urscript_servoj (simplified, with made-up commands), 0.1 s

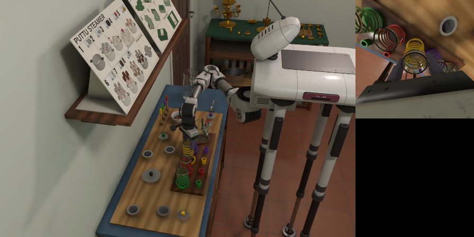R joints 57 94 -86 142 96 -88 42, 527 78 935, 0 0 -100, 70 -72 0, 58. Torso joints 653. Base. Camera 277 1387 2113, 18 -78 -60, -98 -21 -2
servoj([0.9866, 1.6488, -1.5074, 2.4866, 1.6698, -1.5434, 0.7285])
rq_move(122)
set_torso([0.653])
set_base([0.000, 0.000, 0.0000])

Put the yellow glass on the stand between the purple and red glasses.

servoj([0.9937, 1.6402, -1.5288, 2.4927, 1.6476, -1.5368, 0.7265])
rq_move(145)
set_base([0.000, 0.000, -0.0002])
